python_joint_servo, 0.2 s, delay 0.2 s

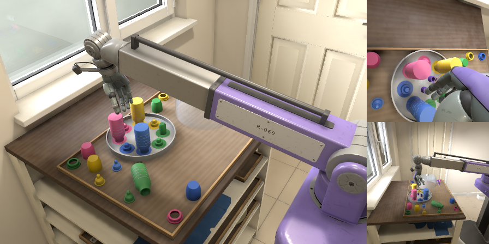R joints -4 98 262 -11 -102 47, 758 42 206, -47 27 -84, 53 -67 -52, 63, tips 15 9 122, 22 87 123, 4 86 123, -12 87 119, -27 87 105. Torso joints 688. Base. Camera 37 669 856, 47 -64 -61, -82 -57 -3
arm.servo_j([-0.070, 1.715, 0.262, -0.189, -1.784, 0.824])
arm.gripper.move(0.063)
arm.move_thumb(0.015, 0.009, 0.122)
arm.move_index(0.022, 0.087, 0.123)
arm.move_middle(0.004, 0.086, 0.123)
arm.move_ring(-0.012, 0.087, 0.119)
arm.move_little(-0.027, 0.087, 0.105)
torso.move(0.688)
base.move(0.000, 0.000, 0.000)

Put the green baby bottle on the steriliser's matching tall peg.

arm.servo_j([-0.043, 1.701, 0.246, -0.024, -1.768, 0.554])
arm.move_index(0.021, 0.086, 0.123)
arm.move_ring(-0.012, 0.086, 0.119)
